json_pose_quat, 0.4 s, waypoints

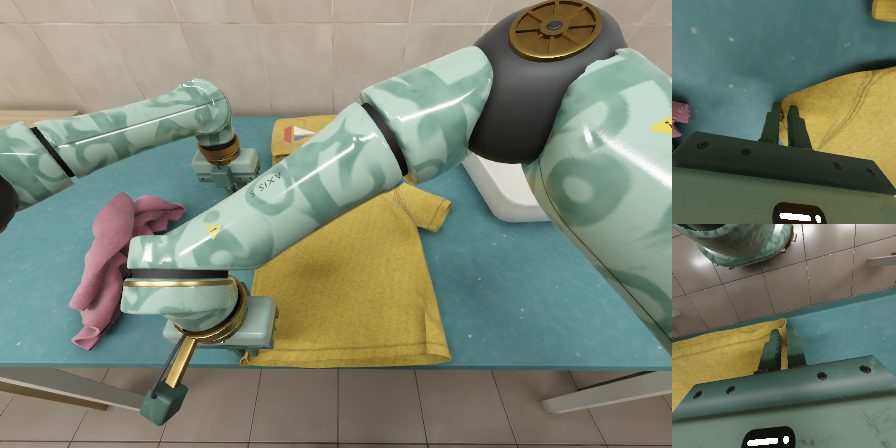R 341 129 14, 1 0 -100, 1 100 0, 10. L 646 208 14, 1 -1 -100, 0 -100 1, 12. Base. Head 0 49. Camera 225 0 417, 66 0 -75, 0 -100 0
{"right": {"position": [0.341, 0.129, 0.014], "rotation": [0.004, 0.006, 1.000, 0.000], "gripper": 0.010}, "left": {"position": [0.646, 0.208, 0.014], "rotation": [0.007, 1.000, 0.000, 0.007], "gripper": 0.012}, "base": [0.000, 0.000, 0.000], "head": [-0.001, 0.851]}

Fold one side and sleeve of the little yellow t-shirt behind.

{"right": {"position": [0.342, 0.123, 0.012], "rotation": [0.003, 0.006, 1.000, -0.001], "gripper": 0.000}, "left": {"position": [0.646, 0.202, 0.011], "rotation": [0.005, 1.000, 0.000, 0.005], "gripper": 0.001}, "head": [-0.002, 0.851]}
